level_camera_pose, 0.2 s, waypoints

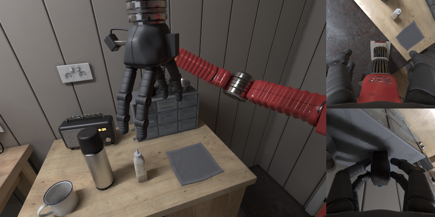R -89 301 759, -41 85 33, -63 0 -77, 44, tips 18 -30 146, 18 30 146, -18 30 146, -18 -30 146. L -23 149 270, 0 100 0, 47 0 88, 126, tips 18 74 147, 18 -74 147, -18 -74 147, -18 74 147. Camera 1445, -3 48 88, 100 5 0
R478575440459585533437500423044t500500500i500500500m500500500r500500500 L494537317500600500547500588126t500500500i500500500m500500500r500500500

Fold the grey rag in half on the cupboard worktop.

R480571438459585533437500423044t500499500i500501500m500501500
